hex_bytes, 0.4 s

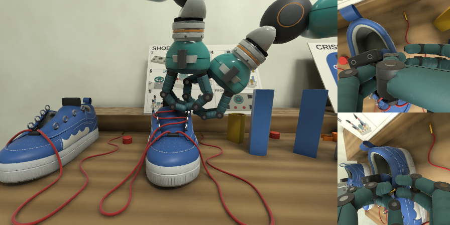R 57 55 361, -61 71 35, 72 68 -13, 6, tips 0 -12 129, 12 11 131, -12 11 131. L 38 55 340, 1 96 27, 93 9 -35, 0, tips 0 6 129, 12 -5 130, -12 -2 130. Base. Head 0 10. Camera 157, 0 17 98, 100 0 0

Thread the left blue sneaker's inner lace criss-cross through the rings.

7F37F37D4800800800FFF8008417FC8007BF7FA8007BC7FE800800800800800800FFF800800800800800800800800800800800800800800
